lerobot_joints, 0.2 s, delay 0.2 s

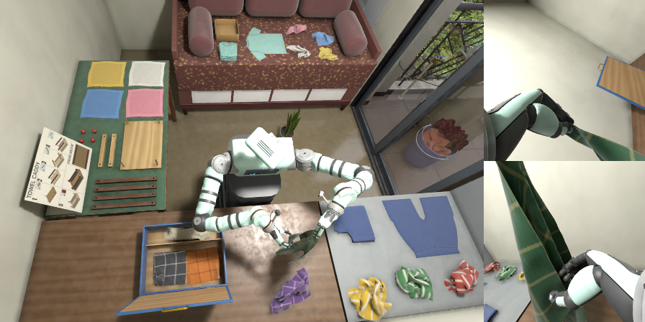R joints 83 40 -43 119 70 -78 134, 503 80 312, 0 85 -53, 100 0 0, 29, tips 13 19 104, 18 60 105, 4 60 105. L joints 122 80 -60 103 112 -58 34, 536 119 531, 52 -31 -80, -54 60 -59, 0, tips 8 -33 105, 16 -40 105, 3 -40 106. Torso joints 165. Base. Camera 714 -291 1580, -44 13 -89, 10 99 9
{"right_j1.pos": 83.2, "right_j2.pos": 40.3, "right_j3.pos": -42.9, "right_j4.pos": 118.7, "right_j5.pos": 69.7, "right_j6.pos": -77.8, "right_j7.pos": 134.1, "right_grip.pos": 35, "right_thumb_x.pos": 12.8, "right_thumb_y.pos": 18.7, "right_thumb_z.pos": 104.0, "right_index_x.pos": 17.7, "right_index_y.pos": 59.5, "right_index_z.pos": 105.1, "right_middle_x.pos": 3.5, "right_middle_y.pos": 60.1, "right_middle_z.pos": 105.1, "left_j1.pos": 122.0, "left_j2.pos": 80.1, "left_j3.pos": -59.8, "left_j4.pos": 103.4, "left_j5.pos": 111.5, "left_j6.pos": -57.8, "left_j7.pos": 33.7, "left_grip.pos": 0, "left_thumb_x.pos": 8.1, "left_thumb_y.pos": -33.2, "left_thumb_z.pos": 104.5, "left_index_x.pos": 15.7, "left_index_y.pos": -39.8, "left_index_z.pos": 104.6, "left_middle_x.pos": 3.1, "left_middle_y.pos": -39.6, "left_middle_z.pos": 106.0, "t1.pos": 164.6, "forward.pos": 0.0, "left.pos": 0.0, "turn_left.pos": 0.0}

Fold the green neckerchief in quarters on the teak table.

{"right_j1.pos": 83.6, "right_j2.pos": 37.1, "right_j3.pos": -44.6, "right_j4.pos": 117.2, "right_j5.pos": 66.9, "right_j6.pos": -78.3, "right_j7.pos": 135.5, "right_grip.pos": 36, "right_thumb_x.pos": 12.9, "right_thumb_y.pos": 18.4, "right_thumb_z.pos": 104.0, "right_index_x.pos": 17.7, "right_index_y.pos": 60.3, "right_index_z.pos": 105.1, "right_middle_x.pos": 3.6, "right_middle_y.pos": 60.1, "right_middle_z.pos": 105.1, "left_j1.pos": 122.0, "left_j2.pos": 80.1, "left_j3.pos": -59.7, "left_j4.pos": 103.4, "left_j5.pos": 111.6, "left_j6.pos": -57.8, "left_j7.pos": 33.7, "left_grip.pos": 0, "left_thumb_x.pos": 14.1, "left_thumb_y.pos": -51.4, "left_thumb_z.pos": 97.6, "left_index_x.pos": 16.0, "left_index_y.pos": -29.7, "left_index_z.pos": 99.6, "left_middle_x.pos": 4.1, "left_middle_y.pos": -32.6, "left_middle_z.pos": 102.1, "t1.pos": 164.6, "forward.pos": 0.0, "left.pos": 0.1, "turn_left.pos": 0.0}
